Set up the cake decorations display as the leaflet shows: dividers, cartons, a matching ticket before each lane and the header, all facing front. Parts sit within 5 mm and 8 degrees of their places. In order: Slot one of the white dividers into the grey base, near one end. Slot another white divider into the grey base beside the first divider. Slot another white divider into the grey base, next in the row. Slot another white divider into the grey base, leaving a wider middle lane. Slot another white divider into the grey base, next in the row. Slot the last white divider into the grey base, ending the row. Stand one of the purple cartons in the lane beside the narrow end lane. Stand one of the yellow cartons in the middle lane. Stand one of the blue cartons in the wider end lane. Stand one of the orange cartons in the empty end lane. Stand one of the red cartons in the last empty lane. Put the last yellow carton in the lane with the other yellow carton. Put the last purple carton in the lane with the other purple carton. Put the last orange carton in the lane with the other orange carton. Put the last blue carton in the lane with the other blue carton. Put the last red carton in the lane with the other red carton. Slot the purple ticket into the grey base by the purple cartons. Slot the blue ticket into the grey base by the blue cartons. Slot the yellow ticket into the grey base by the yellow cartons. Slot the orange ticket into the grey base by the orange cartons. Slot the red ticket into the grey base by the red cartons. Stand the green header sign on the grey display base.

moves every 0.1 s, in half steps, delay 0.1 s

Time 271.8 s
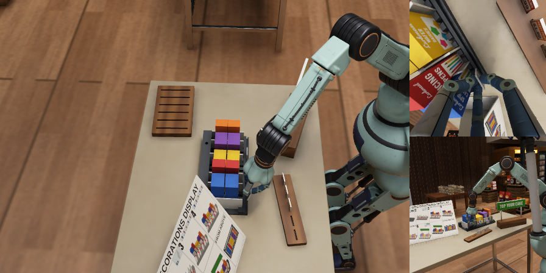C548 R525827482477597502545513412002t500493647i511507647m493504647e592712524

R504512501502500507500
R504518501502500507500
R501520501502500507500
R500518500
R497512500
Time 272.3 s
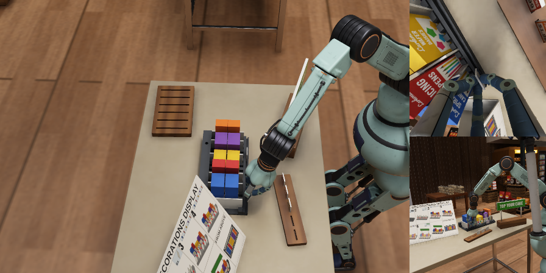C548 R525831483471596504544517412002t500493647i511507647m493504647e592713523

R494506500
R492502500i495496498
R493504499
R496506499
R497506500
